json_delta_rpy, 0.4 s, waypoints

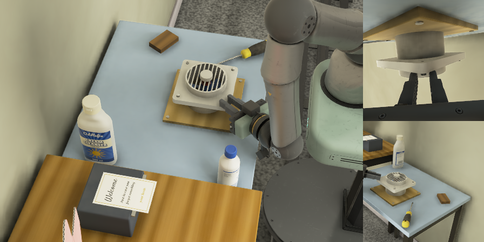R 358 112 824, 73 -65 -20, 66 75 0, 18. Camera 278 1111 1932, 13 -63 -77, -98 -20 0

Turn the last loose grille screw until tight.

{"arm": {"position": {"x": -2.5, "y": 2.8, "z": 6.7}, "rotation": {"roll": 3.2, "pitch": 3.8, "yaw": 0.1}}}
